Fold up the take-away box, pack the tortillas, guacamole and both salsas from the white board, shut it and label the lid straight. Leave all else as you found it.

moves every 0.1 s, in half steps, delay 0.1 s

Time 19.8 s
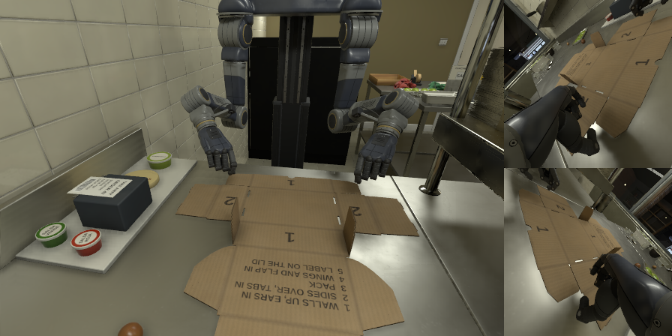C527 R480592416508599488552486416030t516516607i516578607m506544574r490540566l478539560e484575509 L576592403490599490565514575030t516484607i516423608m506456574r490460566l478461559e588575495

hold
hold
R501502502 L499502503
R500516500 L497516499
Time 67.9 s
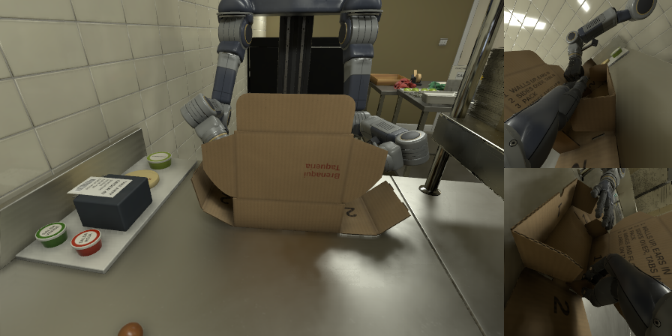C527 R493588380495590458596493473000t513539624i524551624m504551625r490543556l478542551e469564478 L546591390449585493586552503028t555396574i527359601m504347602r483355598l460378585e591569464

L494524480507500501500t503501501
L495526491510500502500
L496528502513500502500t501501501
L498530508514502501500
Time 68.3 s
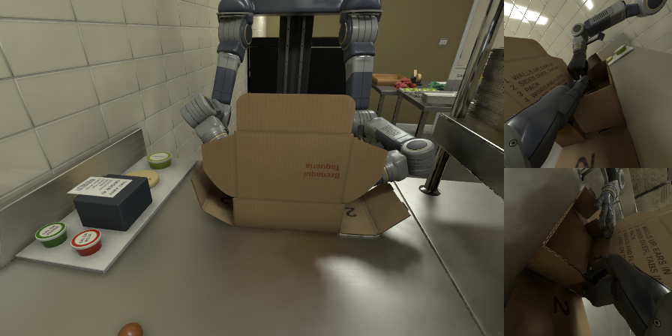C527 R493588380495590458596493473000t513539624i524551624m504551625r490543556l478542551e469564478 L545594385449586499586551507028t556396574i527359601m504347602r483355598l460378585e591566459

L498536513516502500500
L497536515513500502500t504501500
L498532517505500502500t504501500
L498518513t504501500l500501501
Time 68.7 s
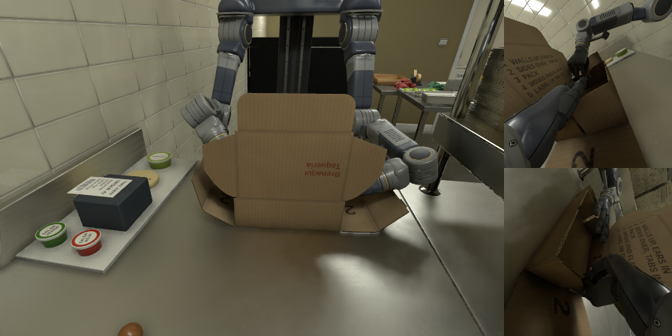C527 R493588381495591458596493473000t513539624i524550624m504552625r490543556l478542551e469565479 L545597386448585510585550513027t554395574i527359601m504347602r483355598l460377585e591565456

Lt504502500l500501501
Ll500500501
R497510504
R497502504 Ll501500501
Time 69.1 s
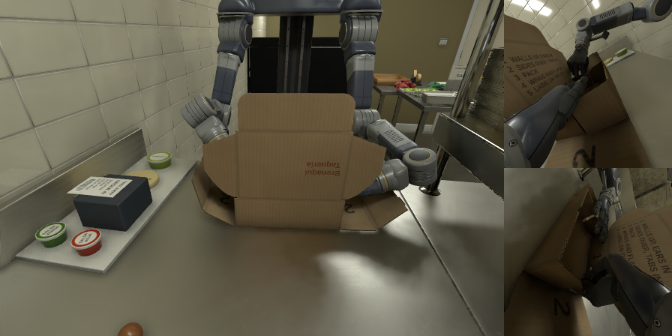C527 R493588381495591458596493473000t513539624i524550624m504552625r490543556l478542551e469565479 L545597386449585509586550512027t554396574i527359601m504347602r483355598l460377585e591565456

R499500503t503509497i498496498m501494497 Ll501500500
Rt499500500i500499500m500499500 Lt503501501
R499502503t500499500i500501500m500501500 Ll499500500
Rt500498500i501503500m499503500
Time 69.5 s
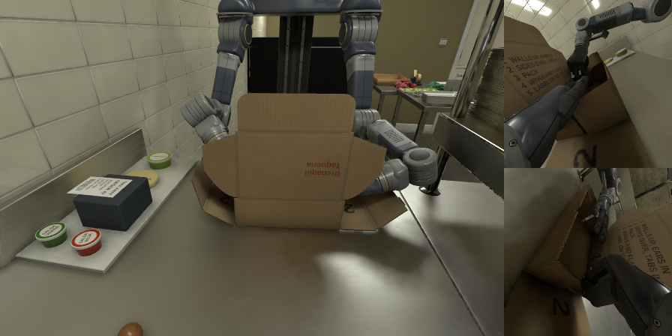C527 R493587381495591459596493473000t512537624i524551625m504553626r490543556l478542551e469564478 L545597386449585509586550512028t556396574i527359601m504347602r483355598l461377585e591565456

Rt501497500i500504500m499504500 Lt503501500l499500500
Rt502492500i500510501m499510500r500499502l500499501 Lt503501500
Rt502492501i500511501m501510500r500500504l501497503
Rt502495500m502508499r500499504l501498505 Lt503502500
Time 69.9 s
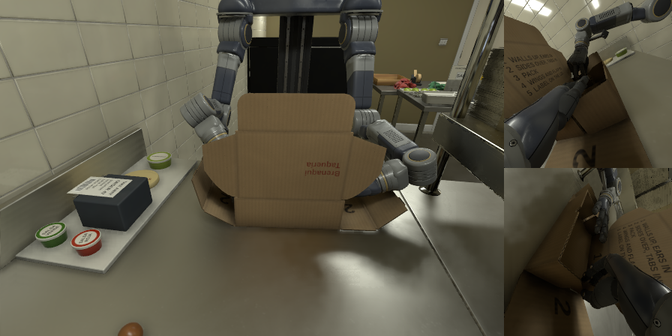C527 R492588381494591459596494473012t513532624i524558625m503560626r490543557l478541551e469564478 L545597386449585509586550512028t557396574i527359601m504347602r483355598l460377585e591565457

Rt501498500i500505500 Lt503502500
Rm502501500r500497504l500500502 Lt502501500
Rr500498504l500500502
Rr500499504
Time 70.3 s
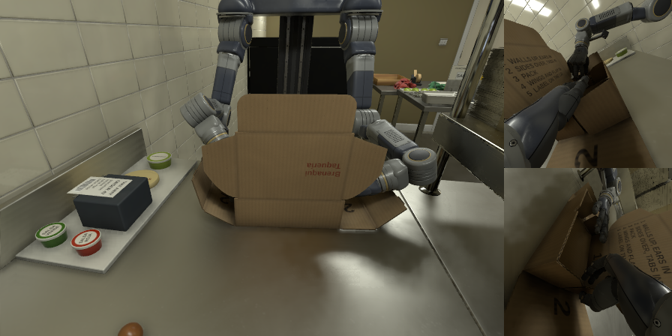C527 R492588381494591459596494473022t515528624i524565625m506565625r490541562l478539556e469564478 L545597386449585509586550512029t557397574i527359601m504347602r483355598l460377585e591565457

R499484503t500492500i500509500m500508500
R496456509t500483500i500517500m500517500r500500502l500500502 Lt500500501
R492428515t500481500i499519500m500519500 Ll500501501
R492410520
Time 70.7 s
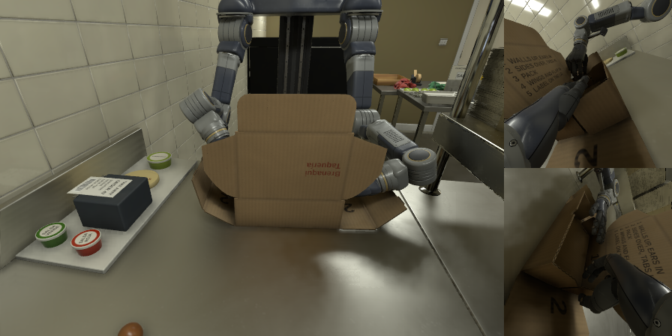C527 R492581382494591459596494473044t515518624i524577625m506577626r490540565l478539558e468563477 L545597386449585508586550512028t557397575i527359601m504347602r483355598l460377585e591566457

R483406523504508495500l501500501
R466414525514524488500i500501500
R448432526524542481500
R435456523530554475500
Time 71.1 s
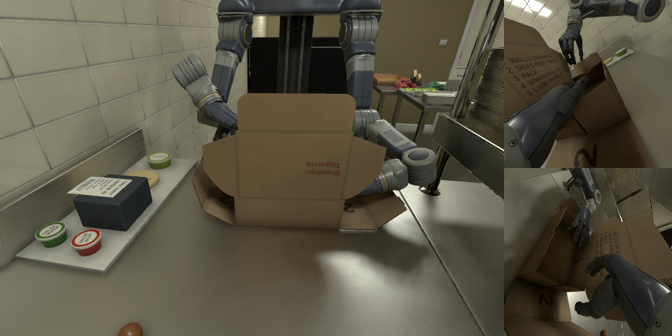C527 R486562387495594466591490460062t514508624i523585625m506586625r490540566l479539559e464560473 L545597386448585508585551512028t555396575i527359601m504347602r483355598l460378585e591566457

R432474521532560471500
R432480521532562471500 Lt502500500l501500500
R432490518531564472500
R435502514524566476500 Lt502501499
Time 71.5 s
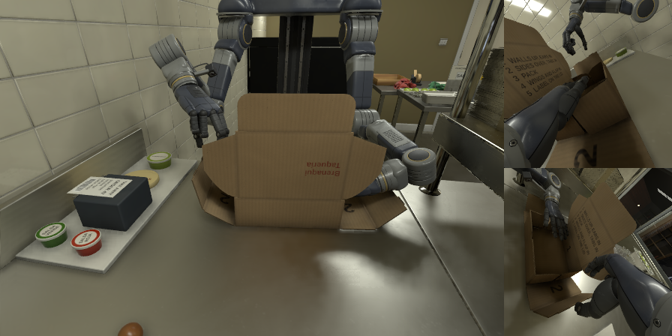C527 R471556393506599490561488422063t514508624i523585625m506586625r490540566l479539559e462558472 L545597386448585508586551512028t557397575i527359601m504347602r483355598l460377585e591566457

R442520511515570481500
R452540503507574487500 Ll499500500
R470562498500562491500 Lt497498500
R492584498494540494500 Lt498499500
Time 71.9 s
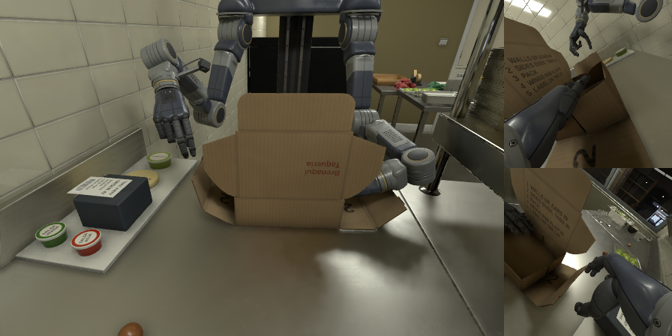C527 R459565394517598492506491401063t514508624i523585625m506586625r490540566l479539559e466565480 L545597386448585508585551512029t557397574i527359601m504347602r483355598l460377585e591566457

R506588499491524496500
R512578498491514496500 Lt501501500
R511562499492508498500 Ll500500501
R509546500495504498500 Lt500501501
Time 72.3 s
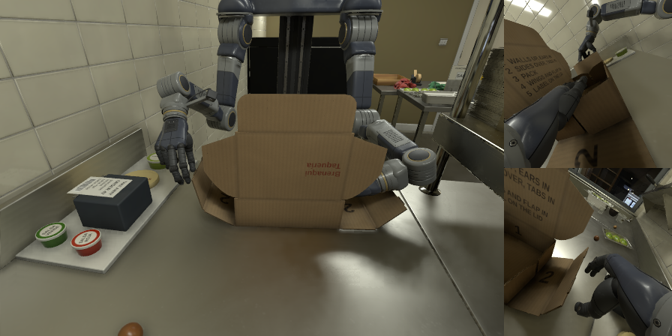C527 R460582393519597484493485401063t514508624i523585625m506586625r490540566l479539559e474571492 L545597386449585508586550512027t554395574i527359601m504347602r483355598l460377585e591565457

R507530501497502499500
Lt501501501l500502502
Ll500503503
hold
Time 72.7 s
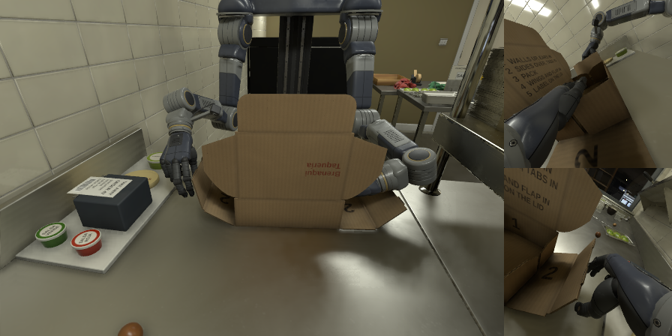C527 R461586393519597483491484402063t514508624i523585625m506586625r490540566l479539559e475572494 L545597386449585508586550512027t552395574i527359601m504347602r483355598l460378586e591565457

Ll500499499
Lt503501500
R505500502497500499500
R526500502489502501500 Ll500499498
R548500501483504502500 Ll500499498
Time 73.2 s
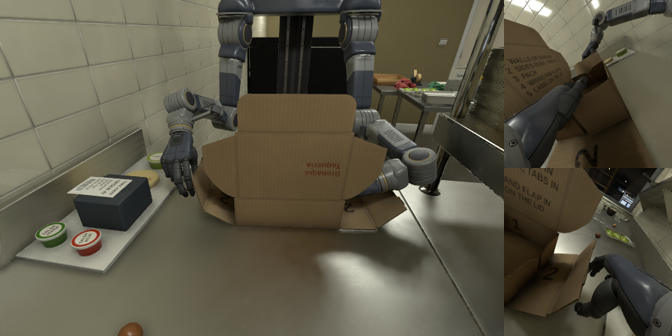C527 R463586393519596479491481402063t514508624i523585625m506586625r490540566l479539559e477572496 L545597386449585508586550512027t553395574i527359600m504347602r483355598l460377585e591565457

R553492501477504503500 Lt503501501
R546482501473504505500 Ll500500501
R541480501472504508500 Lt504502501l500500501
R543482500473504510500 Lt504502500l500501502
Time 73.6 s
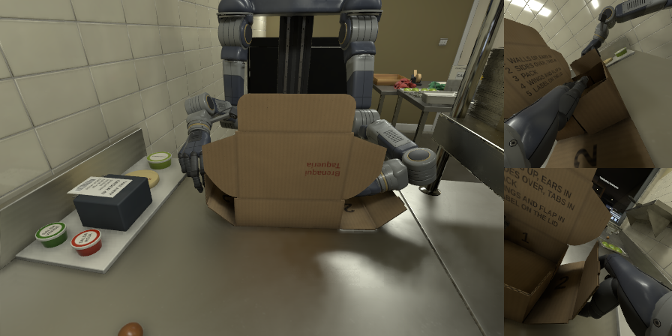C527 R473583392514591461489462408063t514508624i523585625m506586625r490540566l479539559e483574507 L545597386449585508586550512028t555396575i527359600m504347602r483355598l460376584e591566457

R545484499478496510500 Ll499500500
R542486498483486511500i501500500 Ll500501501
R538486495487472514500
R537488494490458515500t501503500i501497500m500497500 Lt503501500
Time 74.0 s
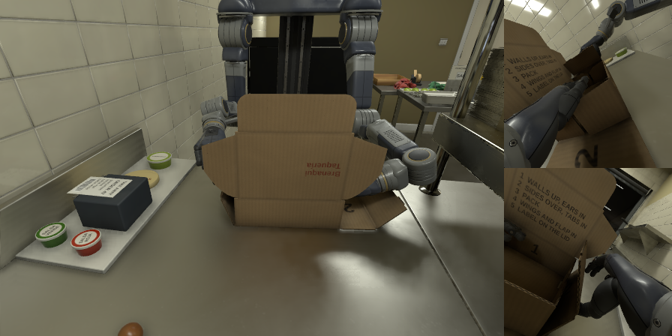C527 R482579391511586450502449414063t514508624i523586625m506586625r490540566l479539559e485575511 L545597386449585509586550512029t556397575i527359600m504347602r483355598l460377585e591565456

R541492492496442514500t501507500i500497500r500500499 Ll500500499
R544496490502430512500t501515499i500493500m500494499r500500497l500500498 Ll500501500
R536504492505420509500t501522497i500489499m500490498
R524510494504414507500i500489499m500491498r500500497l501500497 Lt501500500l500501501
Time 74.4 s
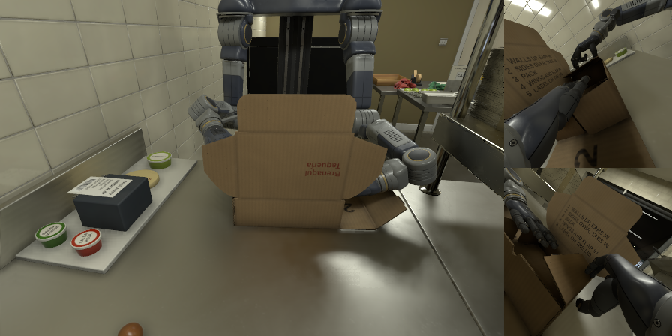C527 R492578389530587461554451431041t514522623i523577625m506579624r490540563l479539557e478573498 L545597386449585509586550512029t557397575i527359600m504347602r483355598l460377584e591565456

R514512497505410504500t500494501i501499500m500499501r500500502l500500502 Ll500501501
R512514498506410506500t501494502i501502501m500502502
R510516497506414511500t502500501i500500501m500500501l500500502 Ll500501501
R506512499507420512500t501507499i500496500m500497500r499501498l500500499
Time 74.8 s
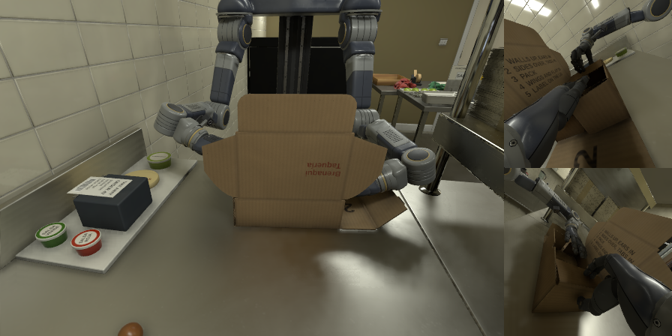C527 R494581390542590489588457479044t515519624i524577626m506579625r490540566l479539559e465561474 L545597386449585508586550512028t556396574i527359600m504347602r483355598l460378585e591565457

R501508502505448509500l500500498 Lt501500500
R497506504501480506500t499507499i500495499m500497499
R496506505r500500499 Ll500500501
R495508503m500497500 Lt499499500
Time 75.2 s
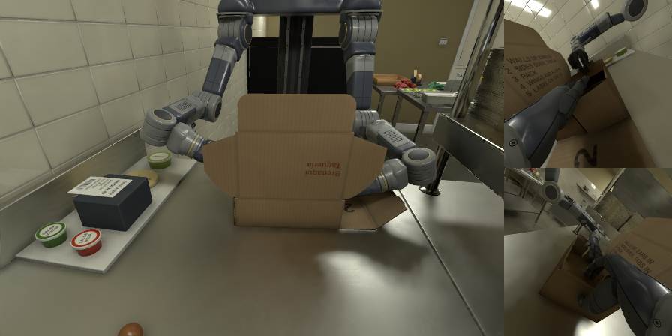C527 R493582390539592496592460493038t515523624i524575625m506576624r490541563l478539557e462552464 L545597386449585508586550512028t556396574i527359600m504347602r483355598l460378585e591566457

R494508501501502502500i500495500 Lt499499500
R496508502 Ll500499500
R496508502t500503500i500495500m500498500 Lt499499500
R496510502t500503500i500495499m500497500 Lt503501500
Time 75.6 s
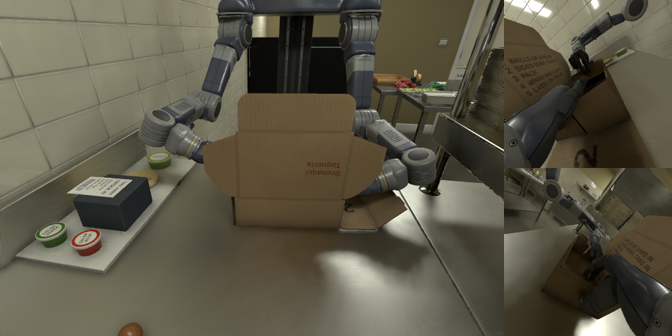C527 R492583390539592496592461493033t515525623i524573625m506574625r490541563l478539557e462552464 L545597386448585508585551512027t554395574i527359600m504347602r483355598l460376585e591566457

R496510502t500503500 Ll499499499
R498510501t500503500i500495500 Lt501500500l499500500
Ri500495500
Rm500498499 Ll500501501
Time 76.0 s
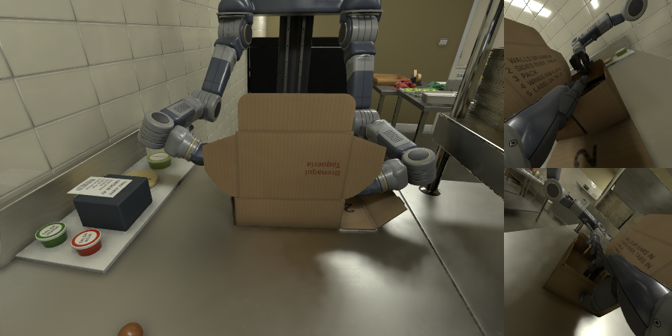C527 R492584390539592496592461493030t515527624i524572626m506573625r490541563l478539557e462552464 L545597386448585508586551511028t556395573i527359600m504347602r483355598l459376584e591566457

Lt498500500l501501502
Ri499495499 Lt499500500
Lt504502501l500501500
Lt505502501l500501501
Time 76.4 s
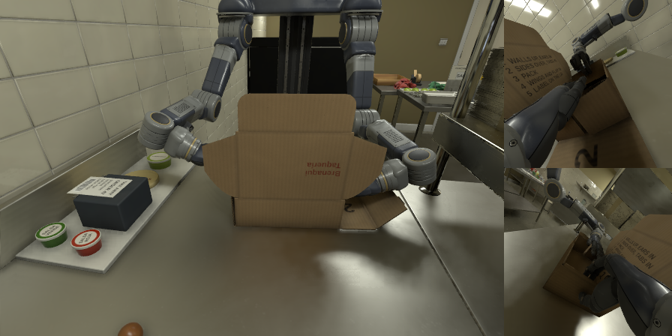C527 R492584390539592496592461493029t515528624i523571626m506572624r490541563l478539557e462552464 L545597386448585508585551512027t553395574i527359600m504347602r483355598l461377586e591566457

Ri500496499m500499500 Lt506503501
hold
R498506501 Lt504502500l499499498
R500516500502500499500 L498514513l499499497
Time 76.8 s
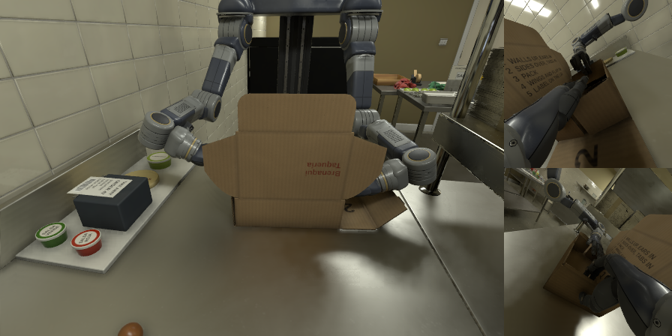C527 R492584390539592496592461493029t515528624i524571625m506572624r490541563l478539557e462552464 L545597386448585508586551512028t556396574i527359600m504347602r483355598l461379588e591565457

R503526501503500501500t501501500 L498510513l499499497
R503532501504500503500t501505499i500496500m500497500 L497506511t502501500i500498497l499498496
R501542502504500507500l501501499 L498504508t502501500l500497495
R503544501506502515500 Lt502501500l500496493
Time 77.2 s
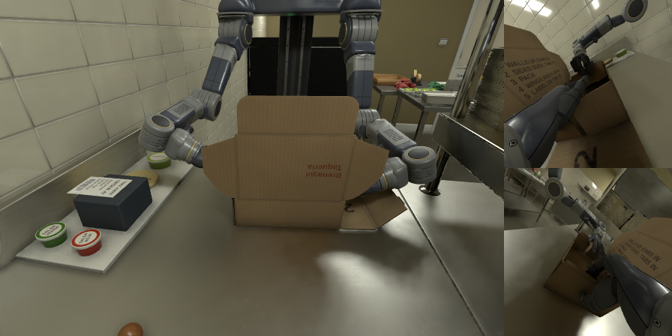C527 R492586390538592495592462494026t515529623i524569625m506570624r490542560l479539557e462551463 L545596387449585509586550512029t557397574i527359600m504347602r483355598l460379588e591565457

R505546502509502520500t500505499i499496499m500498500e499504503 Ll499496493
R505546502510502524500t500505499i499496499m500498500 Ll499496492
R505546502512502527500t500506499i499496499m500498500r500499503 Lt498499500l499496492
R506548503512502527500t500507498i500496499m500498499r500499503 Ll499496492
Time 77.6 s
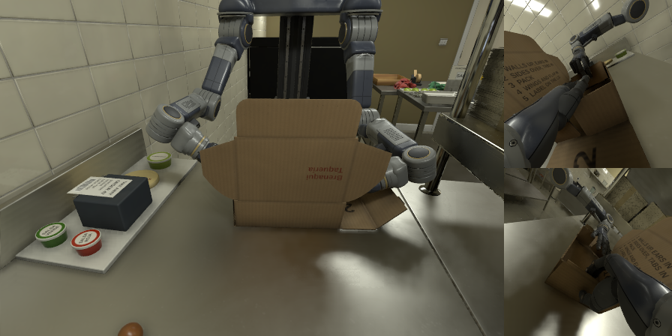C527 R492586390521598494597478494022t516531623i523567625m506568624r490542557l479540556e461552464 L545595387448585509585551512029t558397574i526359601m504347602r483355598l459375581e591565457

R506548503512502523500t500508498i500495499m500497499l500500499 Ll500500498
R506546503514502518500t500509498m500497499r500499504 Ll500500499
R505544504512502510500t500510498i499496500 Ll500501501
R500542504511502494500t500511497i499497499m500498499l500500499 Ll500500501
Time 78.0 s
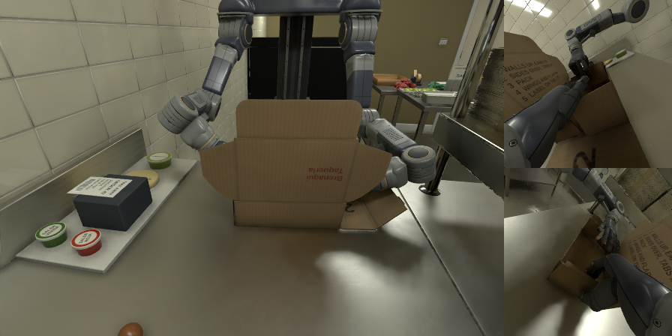C527 R492587390508600495599491493017t516532623i523563624m506565623r490542555l478540555e462552464 L545596387448585509585551512028t556396574i526359601m504347602r483355598l459374578e591566457

R497538504509500479500t500512496i499497499r500499504 Ll500501502
R496538505509500470500t501514496i500497499m500498500l501501498 Ll501501503
R493536504507502467500t501516496i500496499m500498500r500500502l501501498 Ll501501503
R493538504507502467500l501501498 Ll501501503
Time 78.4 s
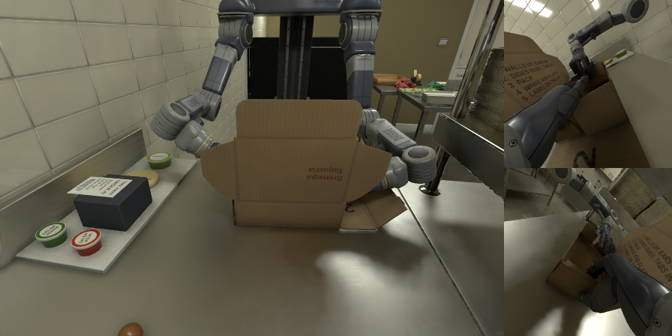C527 R492586390528596494596471495019t516529624i523563624m506564623r489545558l479541553e461552464 L545596387448585509585551512028t555396574i526359601m504347602r483355598l460375581e591566457

R493538504509504470500t501516496r500499499l500501498
R495538503510504481500t501515496i499497499m500499500r500499499 L496508500l500502503
Rt500513497m500501500r500499499
R502532504511504508500t500511497i500498500 Ll499501501
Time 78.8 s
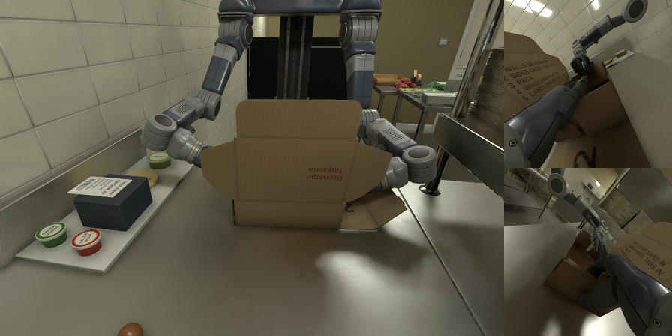C527 R492586390537593494593463496019t516530624i523564624m506564624r489546559l478542551e461551463 L545596387448585509585551512028t555396574i526359601m504347602r483355598l460376584e591566457

R504526503512504523500t501514496i500496499m500499499r500498499 Ll500501501
R506518503512504527500t502523492i499491497m500494497
R506510503511504528500t502523492m500493498r501498500l500500501 Ll500501501
R506506503509502525500t502525491i499490497m500493498r501498500 Ll500501501
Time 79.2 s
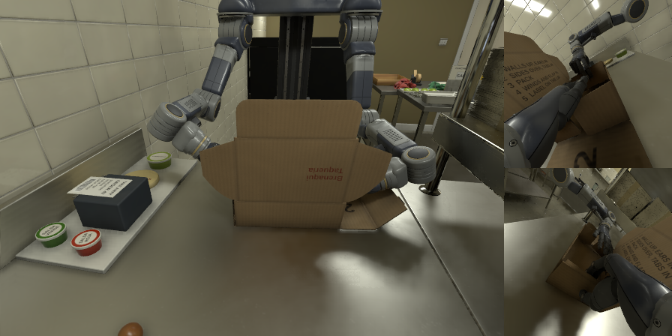C527 R492586390515599497599485493011t516534623i523559623m506560622r490544557l478542552e462552464 L545596387448585508585551512028t556396574i526359601m504347602r483355598l460377585e591566457

R504504503507502521500t502525490m500494499 Ll500501501
R502504504505502518500t503526489i499491498m500494498
R500504504505502513500t503527488i498490497m499493498
R500504504505502509500t503528487i498489496m499492497l501500500 Lt500500501
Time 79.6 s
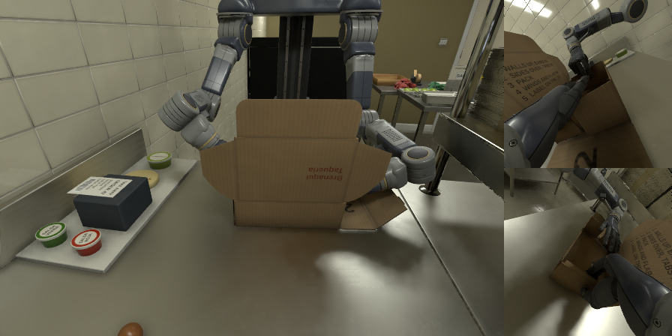C527 R491587390503600498600497493005t516537623i523557624m506558622r490544556l478542552e462551463 L545596387448585508585551512028t556396574i526359601m504347602r483355598l460378585e591566457

R499504503504502507500t503529487i498489496m499492497r500499500
Rt504530486i499488496m500491497
R499504503t504531485i498486495m500490496l500500499 Lt500501500
Rt504532483i498485494m500488495
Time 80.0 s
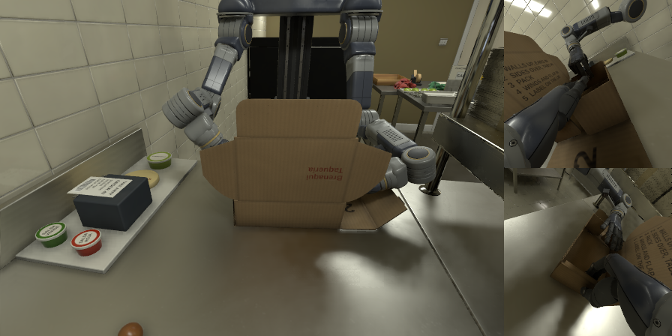C527 R491586390499600499600500493003t516538623i523556624m506557623r490544556l478542552e462551463 L545596387448585508585551512028t555396575i526359601m504347602r483355598l460378585e591566458

Lt501500500l500500501
Lt500499500
hold
Lt499500500l500499500
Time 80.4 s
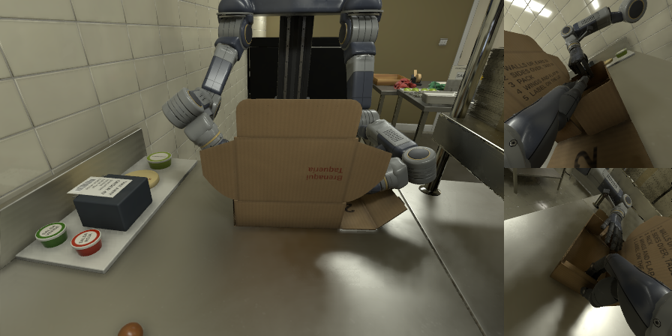C527 R491586390500600499600500493003t515538623i523556624m506557623r490543556l478542551e462551463 L545596387448585508585551512028t555396574i526359601m504347602r483355598l460378586e591566457

R497506504501502497500 Lt498499500
R497516504501502493500 Lt496498500l500499499
R497526504501502488500t503525488i498490496m499492496 Lt495498500l500500501
R496534505501502486500t501509497i499497499m500498499 Lt497499500l500500499
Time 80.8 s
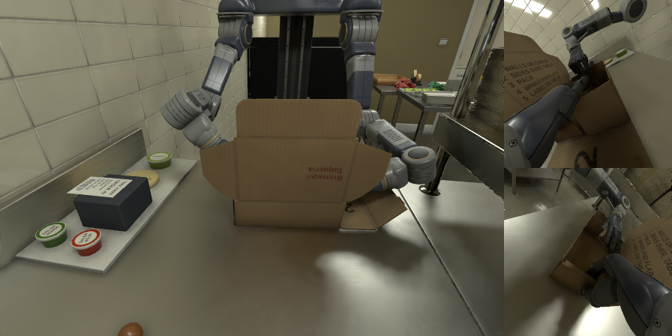C527 R491587390504600498600496493003t516537624i523555624m506556622r490544556l478542551e462551463 L545596387448585508585551512027t552395574i526359601m504347602r483355598l460377585e591566457

R493542504504504486500t500501500i500501500m500501500 Lt502501500l500500499
R493544504505504488500t500499500i500503501m500503501r500499500 Lt502501500l500499499
R493544504506504490500t500499499i500505500m500504500 Lt504502500
R493544504t500500499i500505500m500505500 Lt505502500
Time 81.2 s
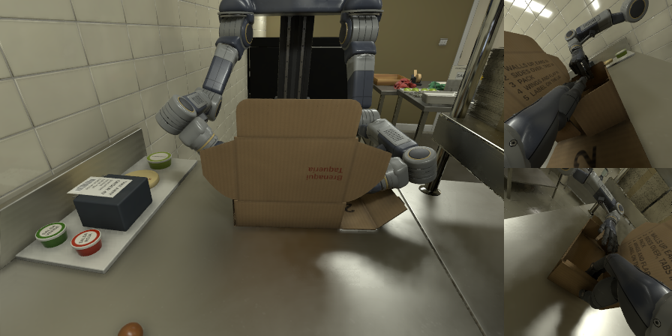C527 R492587390512599495599488494013t516531625i523559625m506559623r490544555l478542551e462551464 L546596387448585509585551512027t553395574i526359601m504347602r483355598l460376584e591565457

R494542506509504495500t499498499i500507500m500507501r500499502l500500503 Ll500500499
R496540505t499498499i501507501m500508502r500497508l500499503 Lt504501500l500500499
Rt499499500i501506501m500506502r500496510l501498506 Ll500500499
R497538506i500502501m500501501r500498514l501499503 Ll500501501
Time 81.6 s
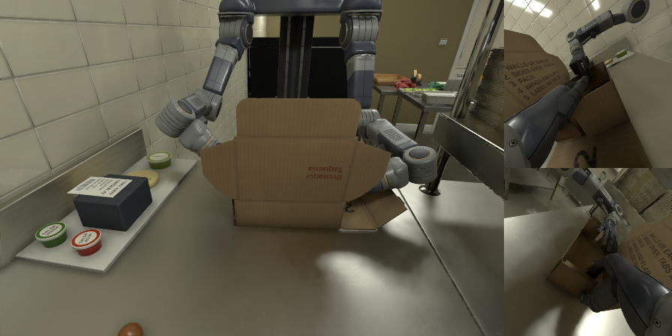C527 R492588390514599495599486494025t515528624i524567625m506567624r490542555l478540554e462552464 L545596387448585509585551512029t557397574i526359600m504347602r483355598l460377584e591565457

R498536505t500501500m500500501l501499505 Lt501500500
R498528505t501508498i499496499m500497499r500500508l501499502 Lt501501500
R497516504t501515496i499492498m500494498r500501503l501500499 Lt499500500l500501502
R499504503m499493498r499502499
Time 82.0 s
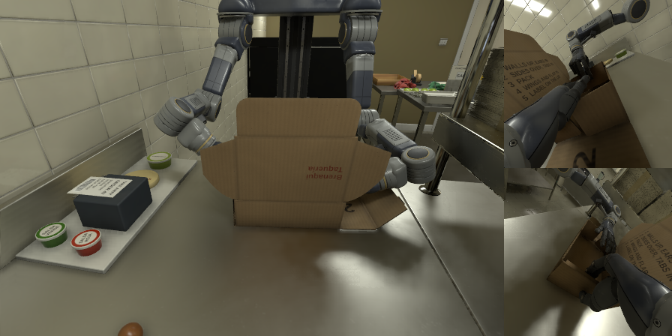C527 R492587390514599496599486493018t515532623i523565625m507566624r490541560l479539558e462552464 L545596387448585509585551512029t559398574i526359600m504347602r483355598l460378585e591566457

R499494503r500501498 Lt495498500l500500501
R499492503t501509498m500498500r500501498l501501498
Rt501506498i500499500m500500501r500501498l500501498 Lt499500500l500501500
Rt501504499i500501500m500501500l500500498 Ll501502502
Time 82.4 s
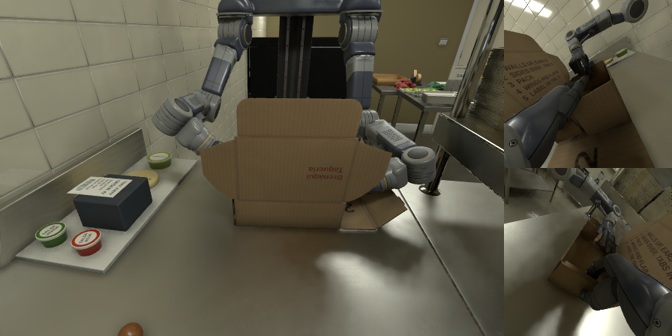C527 R492586390514599499599486492014t515534623i523562624m506563624r490543558l479541555e462552464 L545596386448585508585551512027t553395574i526359600m504347602r483355598l460378586e591566457

Rt501502500i501502501m500502501l500500498 Lt504501500
R502498504t501500500r500499501 Ll500498498
Rm500502500r500499502l500500501
Rt501500500m500501500r500498504 Ll499498497
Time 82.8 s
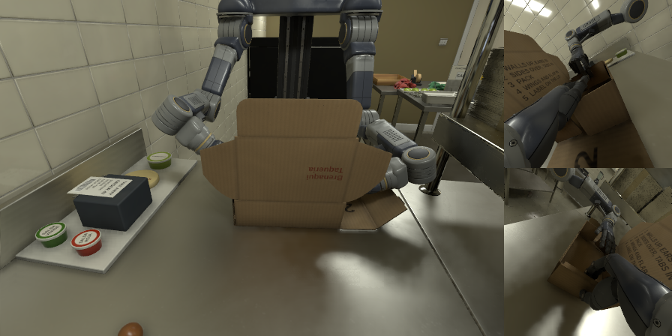C527 R492586390514599499599486492018t515532624i524565625m506565625r490542558l478540553e462552464 L545596387448585508585551512028t557396574i526359600m504347602r483355598l461377586e591566457

Rt500500501i499500500l501499503
Rr500499503
R498488501r500500503l501499502 L500498509499496498500
R496466500t500500499l500500502 L500478516496488493500
